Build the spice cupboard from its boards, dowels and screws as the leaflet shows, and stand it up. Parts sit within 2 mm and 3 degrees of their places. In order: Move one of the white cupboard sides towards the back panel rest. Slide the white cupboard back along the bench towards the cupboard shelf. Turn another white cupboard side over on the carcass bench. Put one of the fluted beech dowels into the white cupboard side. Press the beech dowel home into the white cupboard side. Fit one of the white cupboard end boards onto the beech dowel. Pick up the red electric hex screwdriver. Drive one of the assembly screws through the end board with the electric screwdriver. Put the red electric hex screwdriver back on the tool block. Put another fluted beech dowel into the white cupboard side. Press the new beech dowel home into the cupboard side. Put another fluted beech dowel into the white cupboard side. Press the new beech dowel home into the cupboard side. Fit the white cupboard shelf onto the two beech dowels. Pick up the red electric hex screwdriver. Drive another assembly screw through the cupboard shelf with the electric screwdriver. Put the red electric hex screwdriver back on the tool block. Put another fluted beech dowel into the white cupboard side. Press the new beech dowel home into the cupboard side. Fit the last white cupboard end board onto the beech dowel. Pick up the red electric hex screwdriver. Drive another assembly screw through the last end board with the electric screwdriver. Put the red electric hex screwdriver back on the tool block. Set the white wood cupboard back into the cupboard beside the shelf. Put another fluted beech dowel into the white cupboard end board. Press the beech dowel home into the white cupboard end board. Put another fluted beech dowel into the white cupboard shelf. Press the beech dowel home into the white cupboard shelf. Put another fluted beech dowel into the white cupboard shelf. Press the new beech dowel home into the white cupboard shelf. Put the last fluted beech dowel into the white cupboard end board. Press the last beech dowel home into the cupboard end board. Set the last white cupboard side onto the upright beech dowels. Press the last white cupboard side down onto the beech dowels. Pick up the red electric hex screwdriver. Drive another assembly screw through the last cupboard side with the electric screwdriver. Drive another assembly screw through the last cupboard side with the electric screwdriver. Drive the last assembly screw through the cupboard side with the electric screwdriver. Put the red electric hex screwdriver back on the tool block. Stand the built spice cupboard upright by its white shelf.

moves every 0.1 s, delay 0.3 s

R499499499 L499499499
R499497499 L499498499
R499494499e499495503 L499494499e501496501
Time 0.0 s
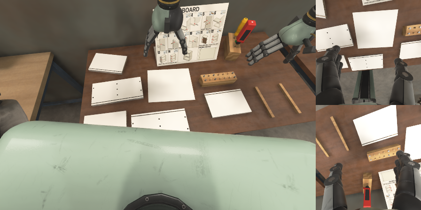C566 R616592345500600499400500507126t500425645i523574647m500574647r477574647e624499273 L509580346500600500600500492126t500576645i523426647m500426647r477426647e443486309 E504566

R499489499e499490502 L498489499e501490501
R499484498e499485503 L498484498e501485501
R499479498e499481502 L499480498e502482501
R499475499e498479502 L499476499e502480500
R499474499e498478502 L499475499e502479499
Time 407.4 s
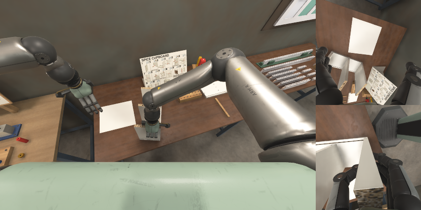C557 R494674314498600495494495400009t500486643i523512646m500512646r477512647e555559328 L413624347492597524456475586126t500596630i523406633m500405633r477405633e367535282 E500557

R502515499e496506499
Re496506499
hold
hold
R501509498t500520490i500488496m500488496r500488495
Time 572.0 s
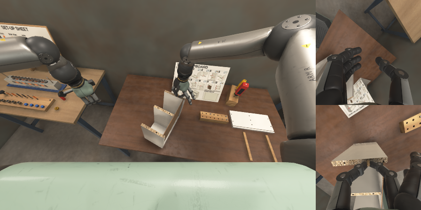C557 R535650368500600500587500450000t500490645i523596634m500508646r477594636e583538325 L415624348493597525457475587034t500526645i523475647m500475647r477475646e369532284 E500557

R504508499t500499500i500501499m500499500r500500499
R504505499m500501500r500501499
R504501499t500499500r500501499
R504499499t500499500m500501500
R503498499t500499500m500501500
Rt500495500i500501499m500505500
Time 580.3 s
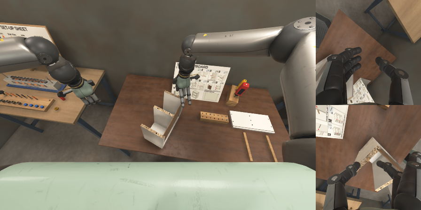C558 R535643366500600499517499402040t500471645i523598633m500528647r477602629e587539323 L414624347492597524457475587034t500526645i523475647m500475647r477475646e369532282 E500557

R501500499500533500500i500504496
R501500498500532500500e498505501
R501500498500531500500e496497501
R501499499500524500500
R501499499500516500500i500504496
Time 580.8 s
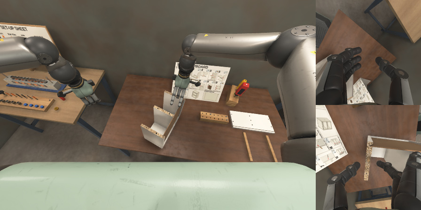C558 R535643366500600499461499408040t500471645i523598633m500528647r477602629e588543323 L414624347492597524457475587034t500526645i523475647m500475647r477475646e369532282 E500557

R501500499500508500500
hold
hold
R501499498i500504496
R501500498
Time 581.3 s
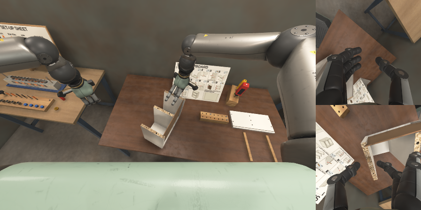C558 R535643367500600500434500425040t500471645i523598633m500528647r477602629e588543323 L414624347492597524457475587034t500526645i523475647m500475647r477475646e369532282 E500557

R500508499
R500518499
R500527498i500504496
R501532499
R501535499e490518503
R502535498e490519503
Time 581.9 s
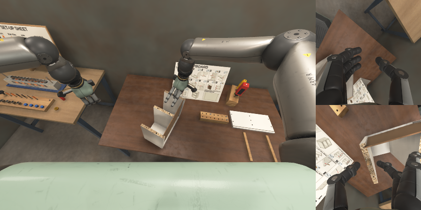C558 R535649367500600499434500425040t500471645i523598634m500528647r477602629e587545324 L414624347492597524457475587034t500526645i523475647m500475647r477475646e369532282 E500557

R501529498i500504497
R501522498
R501514499501500500500
R501510499i500504496
R501508499
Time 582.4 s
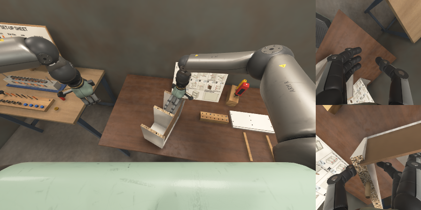C558 R535666366500600499434500425040t500471645i523598633m500528647r477602629e583555324 L414624347492597524457475587034t500526645i523475647m500475647r477475646e369532282 E500557

R501507499i500504497
R501506499
R502508498
R502510498i500501499
R502512498
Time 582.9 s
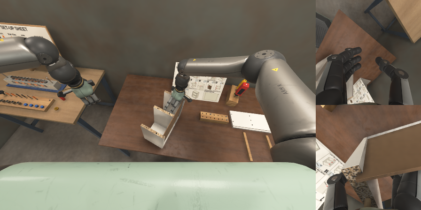C558 R535671367500600500434500425040t500471645i523601631m500528647r477602629e581559325 L414624347492597524457475587034t500526645i523475647m500475647r477475646e369532282 E500557

hold
hold
hold
R503512497
R503514497
R503515497
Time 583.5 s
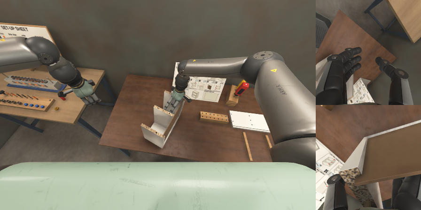C557 R535672368500600501434501425040t500471645i523602629m500528647r477602629e581560326 L414624348492597525457475587034t500526645i523475647m500475647r477475646e369532284 E500557

R503515497
R503515497
R503515497
hold
hold
